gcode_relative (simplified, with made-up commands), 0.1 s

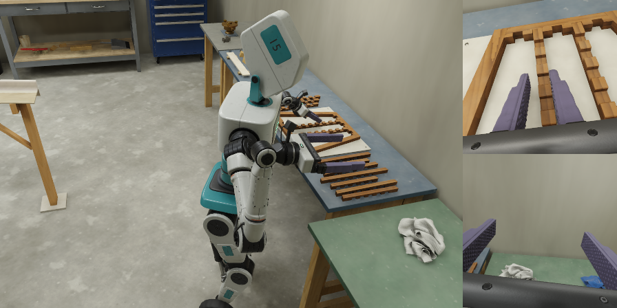R 392 -354 493, 90 43 -7, 43 -90 -1, 128. L 317 609 43, 71 40 -58, 49 -87 0, 29. Base. Camera 257 -1333 1130, -17 79 -58, 97 24 4

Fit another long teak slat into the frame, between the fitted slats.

T2 G91 G1 X-8.6 Y16.0 Z11.0 A-0.5 B1.0 C0.2 S34.4
